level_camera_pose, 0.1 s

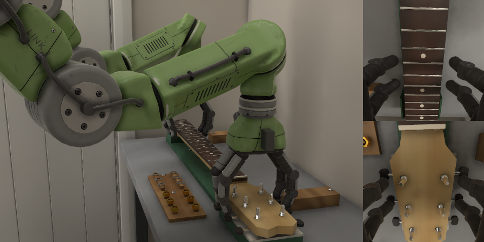R 122 310 682, 0 100 0, 97 0 25, 90, tips 18 -53 147, 18 53 147, -18 53 147, -18 -53 147. L 16 300 1094, 0 100 0, -97 0 -25, 66, tips 19 41 146, 18 -41 146, -18 -41 146, -18 41 146. Base. Camera 1222, 0 24 97, 100 0 0
R531577421500600500597500525090t500500500i500500500m500500500r500500500 L504575523500600500403500475066t500500500i500500500m500500500r500500500 B500500500

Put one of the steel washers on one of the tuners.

R531572421500600500597500525090r500499500 L504569523500600500403500475066i500499500m500499500r500501500
